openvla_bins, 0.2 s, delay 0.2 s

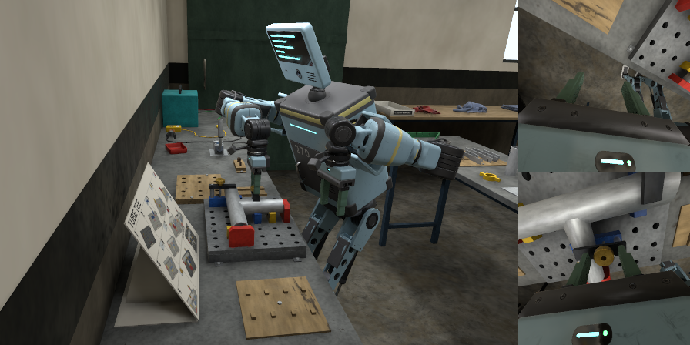R -12 52 1394, -3 94 33, -17 -33 93, 50. L 201 90 1092, -3 94 33, -40 -31 86, 69. Base. Camera 649, 4 -94 -33

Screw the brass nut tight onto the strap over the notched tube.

128 115 124 128 128 128 116 128 128 128 128 128 128 160 128 128 128
